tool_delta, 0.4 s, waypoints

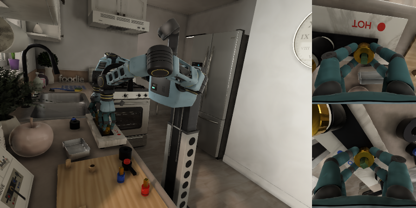R -308 332 958, 0 100 0, -100 0 9, 20, tips 20 -17 130, 19 19 130, -19 19 131, -19 -18 131. L -216 332 792, 0 100 0, 58 0 -81, 22, tips 20 18 130, 19 -20 130, -19 -19 130, -19 19 130. Base. Camera 412, 2 24 97, 100 -9 0

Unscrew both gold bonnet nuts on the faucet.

R501500500500500520508t500495500i500505500m500505500r500495500 L501500499500500520508t500504500i500495500m500495500r500504500 B500500500
